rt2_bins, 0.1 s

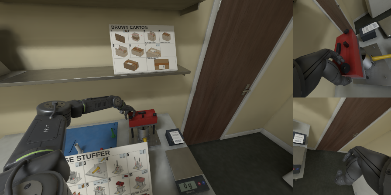R 492 -269 509, 0 0 -100, 100 0 0, 17, tips 14 19 90, 14 60 91, 5 37 63, -9 34 55, -18 33 50. L 569 444 258, -3 2 -100, -94 33 3, 48, tips 13 -10 104, 20 -69 106, 5 -72 105, -8 -33 56, -18 -33 50. Base. Head 30 31. Camera 131 46 786, 74 43 -52, 50 -87 0

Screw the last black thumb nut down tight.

0 128 128 128 128 128 128 203 128 128 128 128 128 128 128 128 128 128 128 128 128 128 128 128 128 128 127 129 158 135 128 128 128 128 131 128 128 126 128 128 128 128 128 128 128 128 128 128 128 128
